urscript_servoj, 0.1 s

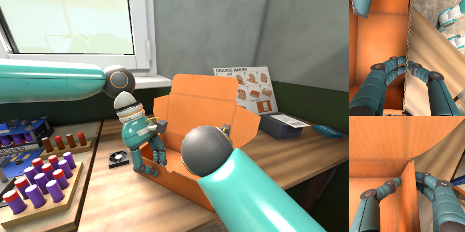R joints 31 -3 -31 94 -36 -87 143, 509 -78 33, 65 -31 -70, -35 -93 10, 21, tips 0 -19 143, 12 19 145, -12 18 145. L joints 63 48 -58 94 83 -73 32, 449 106 49, -11 -34 -93, -94 33 -1, 0, tips 0 7 144, 12 -7 146, -12 -7 145. Torso joints 458. Base. Head 9 24. Camera 197 15 318, 90 15 -40, 16 -99 0
servoj([0.5336, -0.0549, -0.5333, 1.6453, -0.6338, -1.5250, 2.4969]) # right
rq_move(213) # right
set_thumb([0.000, -0.019, 0.143]) # right
set_index([0.012, 0.019, 0.145]) # right
set_middle([-0.012, 0.018, 0.145]) # right
servoj([1.0917, 0.8415, -1.0066, 1.6457, 1.4452, -1.2721, 0.5574]) # left
rq_move(255) # left
set_thumb([0.000, 0.007, 0.144]) # left
set_index([0.012, -0.007, 0.146]) # left
set_middle([-0.012, -0.007, 0.145]) # left
set_torso([0.458])
set_base([0.000, 0.000, 0.0000])
set_head([0.1633, 0.4127])

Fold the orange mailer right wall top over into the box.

servoj([0.6078, -0.0962, -0.4710, 1.5714, -0.5855, -1.6259, 2.4169]) # right
rq_move(203) # right
set_thumb([0.000, -0.021, 0.143]) # right
set_index([0.012, 0.021, 0.145]) # right
set_middle([-0.012, 0.020, 0.145]) # right
servoj([1.0838, 0.8349, -1.0154, 1.6291, 1.4413, -1.2696, 0.5477]) # left
set_thumb([0.000, -0.015, 0.132]) # left
set_index([0.012, 0.010, 0.138]) # left
set_middle([-0.012, 0.009, 0.138]) # left
set_base([0.000, 0.000, 0.0003])
